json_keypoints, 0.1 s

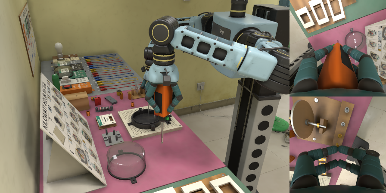R 390 -183 25, 0 0 -100, -88 -48 0, 0, tips 19 -7 110, 19 8 110, -19 6 109, -19 -6 109. L 435 392 260, 0 1 -100, 100 -9 0, 20, tips 19 18 130, 19 -18 130, -19 -17 130, -19 17 131. Base. Camera 554 1025 612, -9 -89 -45, -99 11 -1
{"right": {"points": [390.8, -183.1, 145.3, 399.2, -178.6, 25.3, 381.7, -188.3, 25.4], "thumb": [18.6, -7.0, 109.6], "index": [18.6, 8.2, 110.2], "middle": [-18.6, 6.3, 108.7], "ring": [-18.6, -6.3, 108.8]}, "left": {"points": [435.2, 391.6, 379.5, 454.6, 390.5, 259.5, 415.2, 394.1, 259.6], "thumb": [18.9, 17.6, 130.1], "index": [18.6, -18.1, 130.4], "middle": [-18.6, -16.9, 130.5], "ring": [-18.6, 16.8, 130.5]}, "base": [0.0, 0.0, 0.000]}

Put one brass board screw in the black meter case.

{"right": {"points": [389.6, -170.1, 173.0, 397.9, -165.6, 52.9, 380.4, -175.3, 53.0], "thumb": [18.6, -4.4, 107.5], "index": [18.6, 3.9, 106.8], "middle": [-18.6, 3.7, 107.2], "ring": [-18.6, -3.7, 107.3]}, "left": {"points": [435.2, 391.4, 380.6, 447.1, 391.0, 260.5, 422.6, 393.2, 260.6], "thumb": [18.1, -9.6, 116.5], "index": [20.6, 24.9, 98.4], "middle": [-16.6, 25.1, 99.5], "ring": [-16.6, -26.2, 98.5]}, "base": [0.0, -0.1, 0.000]}
